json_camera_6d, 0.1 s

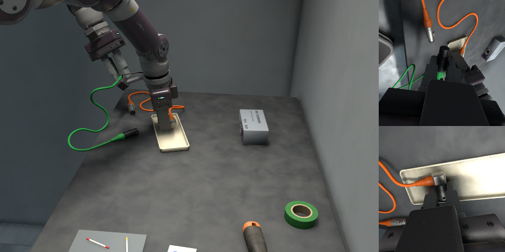R -69 -8 1108, 9 81 58, 20 55 -81, 18. L -188 -140 1152, 47 87 19, 87 -41 -28, 19. Camera 543, 1 -88 -48
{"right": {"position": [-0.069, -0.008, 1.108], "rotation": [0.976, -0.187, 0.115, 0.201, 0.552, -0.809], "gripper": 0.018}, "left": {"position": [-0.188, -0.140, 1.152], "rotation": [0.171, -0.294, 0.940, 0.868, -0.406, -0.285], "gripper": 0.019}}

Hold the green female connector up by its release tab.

{"right": {"position": [-0.069, -0.005, 1.109], "rotation": [0.976, -0.183, 0.119, 0.201, 0.546, -0.813], "gripper": 0.033}, "left": {"position": [-0.188, -0.140, 1.152], "rotation": [0.171, -0.294, 0.940, 0.869, -0.406, -0.285], "gripper": 0.000}}
